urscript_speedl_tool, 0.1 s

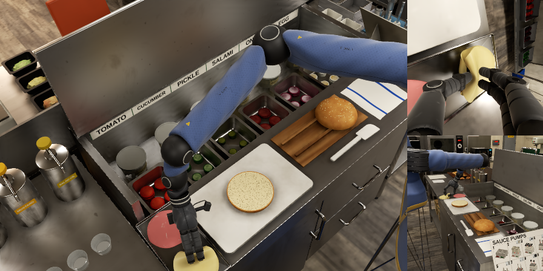R -116 1231 550, 14 85 -50, 23 -52 -82, 13, tips 0 -19 176, 15 17 178, -15 17 178. Base. Camera 1369, -5 77 64, 100 7 0

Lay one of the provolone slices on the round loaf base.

speedl(in_tool([0.000, 0.006, 0.006, 0.27, -0.01, -0.01]), a=5)
rq_move(229)
set_thumb([0.000, -0.015, -0.008])
set_index([0.000, 0.019, 0.003])
set_middle([0.000, 0.000, 0.000])
set_base([0.000, 0.000, 0.00])
